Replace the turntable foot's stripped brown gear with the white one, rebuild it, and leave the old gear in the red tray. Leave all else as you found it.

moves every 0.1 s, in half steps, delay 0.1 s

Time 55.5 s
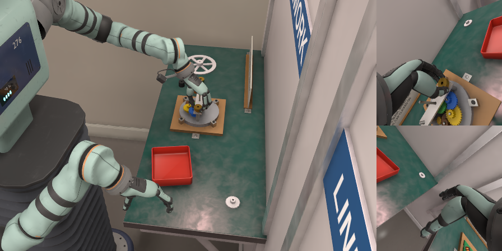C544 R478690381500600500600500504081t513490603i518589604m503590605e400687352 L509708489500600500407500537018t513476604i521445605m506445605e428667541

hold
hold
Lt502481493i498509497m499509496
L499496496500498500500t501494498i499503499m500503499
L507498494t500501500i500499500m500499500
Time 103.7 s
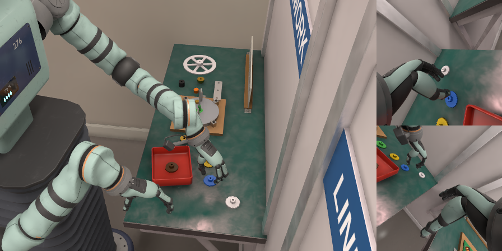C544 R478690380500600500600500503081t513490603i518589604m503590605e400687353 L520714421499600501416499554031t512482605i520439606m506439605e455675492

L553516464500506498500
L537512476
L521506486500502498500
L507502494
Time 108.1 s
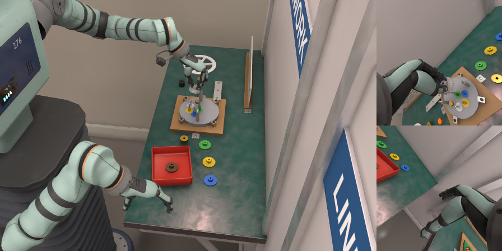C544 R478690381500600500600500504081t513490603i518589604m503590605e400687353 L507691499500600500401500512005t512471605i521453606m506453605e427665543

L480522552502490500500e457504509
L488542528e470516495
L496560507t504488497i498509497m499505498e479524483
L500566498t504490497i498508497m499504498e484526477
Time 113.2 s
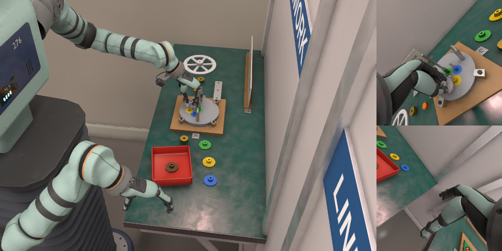C544 R478690381500600500600500504081t513490603i518589604m503590605e400687352 L504718508500600500400500506010t511474605i521452607m506452606e413672540

L498464500t501510499i500486499m500488499
L498444500t500507500i499489499m500490500
L498426499
L498420499i500499500
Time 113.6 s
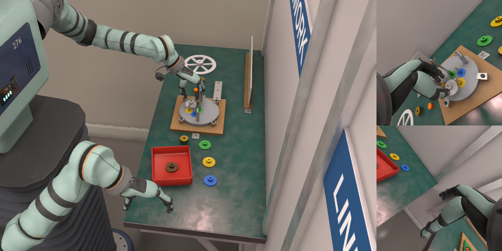C544 R478690381500600500600500504081t513490603i518589604m503590605e400687352 L504709509500600500400500506030t512483604i520439606m506440605e415669543

L499422494
L501428479500508500500
L506440459500516500500
L513460437500526500500
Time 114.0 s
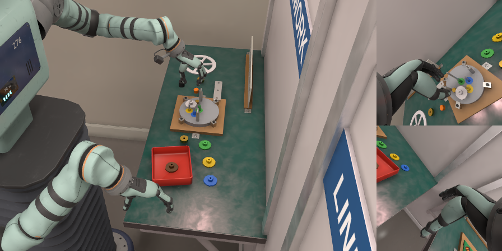C544 R478690381500600500600500504081t513490603i518589604m503590605e400687352 L504694507500600500400500508031t512483605i520439606m506439605e419664546

L518482417500534500500e556506476
L519506411500536500500e552520462
L518524409500536500500
L518536409500538500500
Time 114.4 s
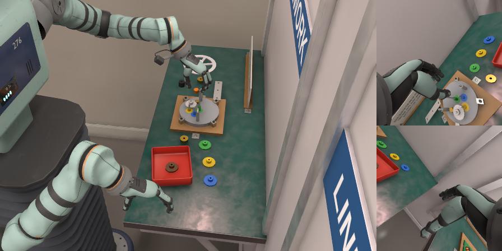C544 R478690381500600500600500503081t513490603i518589604m503590605e400687352 L508691490500600500405500531031t512483605i520439606m506439605e430665542

L518544409498538500500
L519550411498536499500
L519552411500536498500
L518552409500536498500
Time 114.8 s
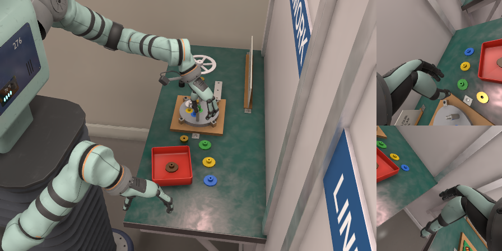C544 R478690381500600500600500504081t513490603i518589604m503590605e400687353 L513701470500600500418500557031t512483605i520439606m506439605e440670531

L517552413498536500500e535518433
L513550431500530500500
L508544451500520498500
L502534475500510498500
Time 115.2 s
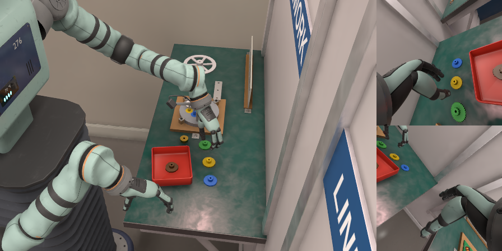C544 R478690381500600500600500503081t513490603i518589604m503590605e400687353 L517713452499600501435499576031t512483605i520439606m506439605e448673517

L498522492
L498510499
hold
hold
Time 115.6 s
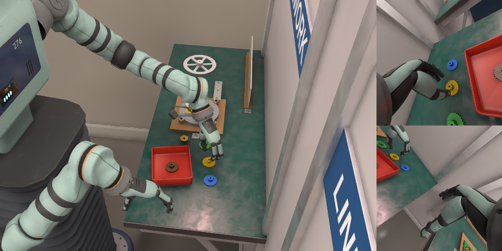C544 R478690381500600500600500504081t513490603i518589604m503590605e400687353 L518719448500600500439500579031t512483605i520439606m506439605e448674514

hold
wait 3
L499498502
hold
hold
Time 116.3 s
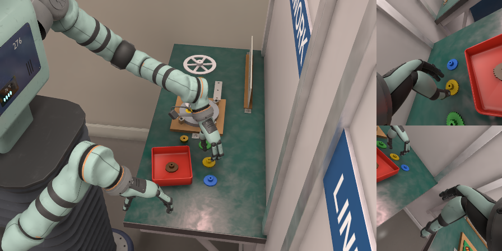C544 R478690381500600500600500504081t513490603i518589604m503590605e400687353 L518719449500600500438500579031t512483605i520439606m506439605e448674514

hold
L498514500t500493500i500506500m500505500
L496530501
L496528501t500493500i500506500m500506500
L498520499t500494500i500506500m500506500
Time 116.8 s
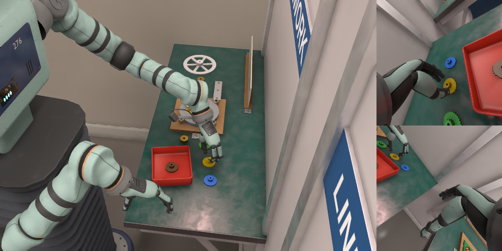C544 R478690381500600500600500504081t513490603i518589604m503590605e400687353 L518723449500600500438500579024t512479605i520443606m506442606e447675513

L498510499t500494500i500506500m500506500
Lt500494500i500507500m500506500
Lt500494500i500507500m500506500
Lt500494500i500507500m500506500
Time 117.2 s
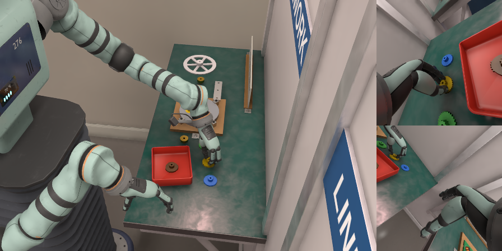C544 R478690381500600500600500504081t513490603i518589604m503590605e400687353 L518726449500600500439500579010t512472605i520449606m506449606e447676512

Lt500497499i499503499m500502499
Lt501492497i498504498m499502498
Lt502487495i498505497m499504497
Lt502484494i498507497m499506497
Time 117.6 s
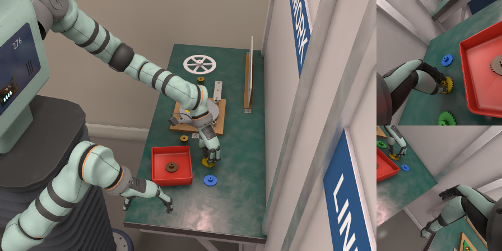C544 R478690381500600500600500504081t513490603i518589604m503590605e400687353 L518726449500600500438500579007t512472605i520452606m506452606e447676512

Lt502486495
Li498509497
L498486499
L498474500500502500500
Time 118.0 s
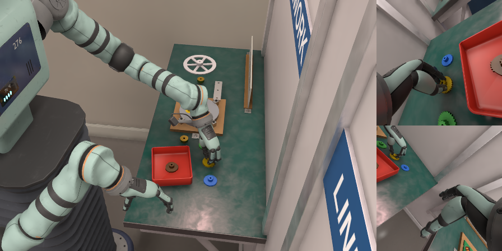C544 R478690381500600500600500504081t513490603i518589604m503590605e400687353 L518726449500600500439500579005t512469604i520451606m505452605e447676512

L497466511500508500500
L493460520500516500500
L488458534500526500500
L487458545500534500500
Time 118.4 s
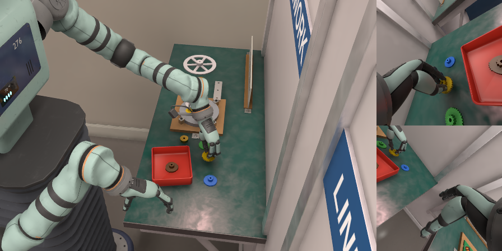C544 R478690381500600500600500504081t513490603i518589604m503590605e400687353 L517718452500600500446500584005t512469604i520451606m505452605e448672519

L485456547498536500500
L485456547499538502500
L483456548500538502500
L485456547500538500500
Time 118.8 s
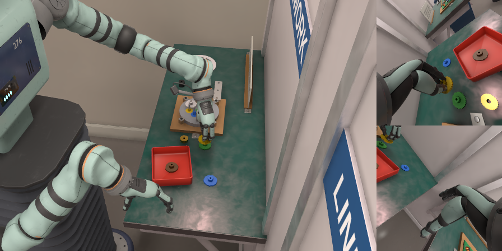C544 R478690381500600500600500504081t513490603i518589604m503590605e400687353 L514710461500600500468500595005t512469604i520451606m505452605e449666526

L485456547500538500500
L486456549500536502500e508472523
L484456550500536502500
L483458548500538502500
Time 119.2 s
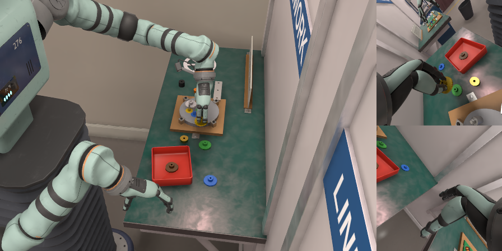C544 R478690381500600500600500504081t513490603i518589604m503590605e400687353 L511701472500600500496500600005t512469604i520451606m505452605e450659533

L485460547500538500500
L485464547502538500500
L485470547502538501500
L485476547500538502500
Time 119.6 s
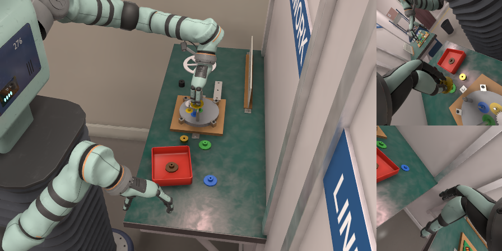C544 R478690381500600500600500504081t513490603i518589604m503590605e400687353 L507692484501600500528500596005t512469604i520451606m505452605e452650538

L485490547500536502500
L485504545502536500500
L485528545502536500500
L485552545500536502500
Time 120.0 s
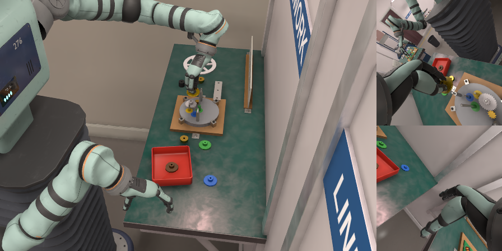C544 R478690381500600500600500504081t513490603i518589604m503590605e400687353 L505691493500600500551500586005t512469604i520451606m505452605e453647540

L486570536500530502500
L489574523502520500500
L493552512502510500500
L497526503
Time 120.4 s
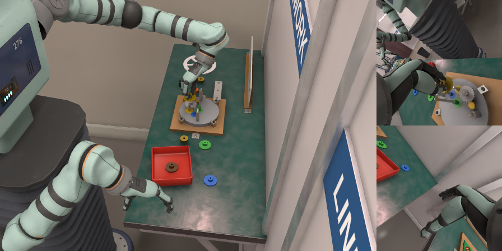C544 R478690381500600500600500504081t513490603i518589604m503590605e400687353 L503706502499600499569501573005t512469604i520451606m505452605e453652537

L498510499
L498502499501500498500
hold
hold
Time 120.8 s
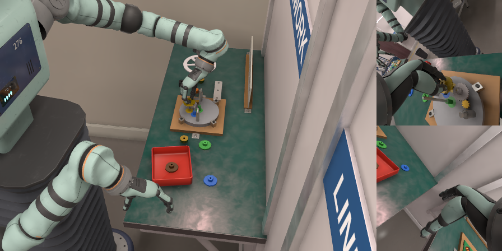C544 R478690381500600500600500504081t513490603i518589604m503590605e400687353 L502710502500600500570500572005t512469604i520451606m505452605e452654535

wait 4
Lt502488496i498510496m500505498
L497496497
hold
hold
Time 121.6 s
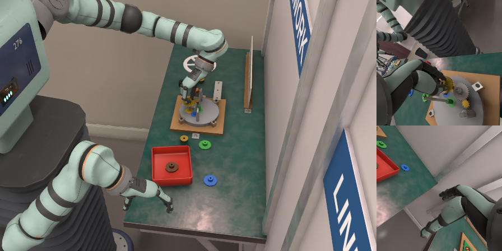C544 R478690381500600500600500504081t513490603i518589604m503590605e400687353 L502710502500600500570500572005t512470604i520452606m505452605e452655535

hold
hold
L497498497
L497502497
L498506499
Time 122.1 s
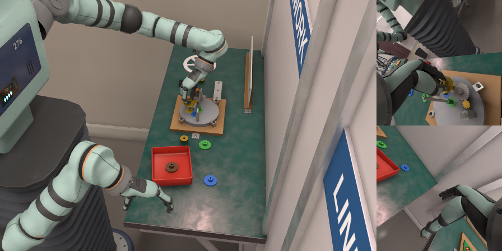C544 R478690381500600500600500504081t513490603i518589604m503590605e400687353 L502711502500600500570500572005t511470605i520452606m505452605e452655535

L498506499
L498506499
L498502499
hold
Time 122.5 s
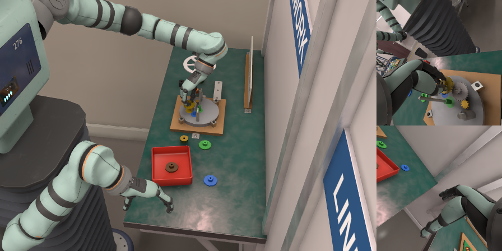C544 R478690381500600500600500504081t513490603i518589604m503590605e400687353 L502713502500600500570500572005t511470605i520452606m505452605e452656534

hold
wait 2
L498506499
L498516499
L498514499
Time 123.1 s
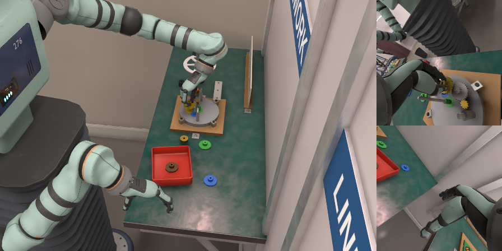C544 R478690381500600500600500504081t513490603i518589604m503590605e400687353 L502714502500600500570500572005t511470605i520452606m505452605e452656534

L498508499
hold
hold
L498496499
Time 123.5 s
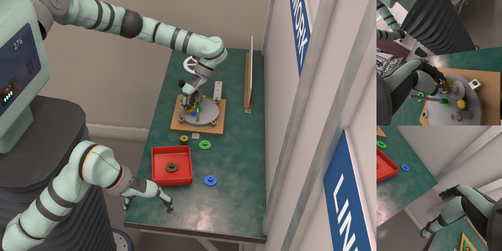C544 R478690381500600500600500504081t513490603i518589604m503590605e400687353 L502717502500600500570500572005t511470605i520452605m505452605e452658533

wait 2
Lt501493498i499504498m500502499
L498496499500498500500t499500500i500501500m500501500
Lt500501500i500499500m500499500
L498496499500502500500t500501500i500498500m500498500
L498494499t500502500i500498500m500497500
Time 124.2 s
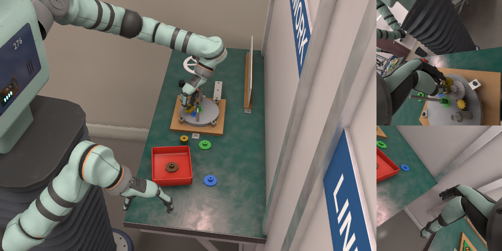C544 R478690381500600500600500504081t513490603i518589604m503590605e400687353 L502717502500600500569500572008t511472605i521451606m505452605e452658533

L498490499t500502500i500497500m500497500
L498478499t501508500i500492500m500492500
L498464499t501510500i500489500m500490500
L498444499t502508500
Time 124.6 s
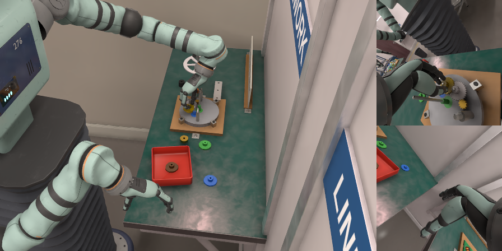C544 R478690381500600500600500504081t513490603i518589604m503590605e400687353 L502715502500600500570500572014t511474605i521448606m505448605e452657533

L498428499
L499418490500496500500e505464519
L501416479500492500500i499500500e508466515
L505434464500486500500
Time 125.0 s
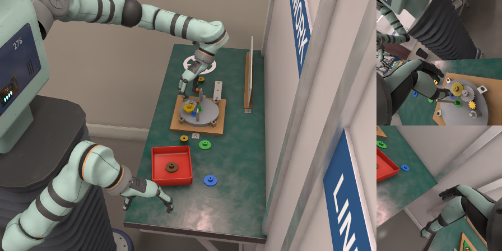C544 R478690381500600500600500504081t513490603i518589604m503590605e400687353 L503700501501600500569499572030t513482605i521439606m505439605e453649538

L509460446499480502500
L515488428499474502500
L519512413500468500500
L519528402500466498500
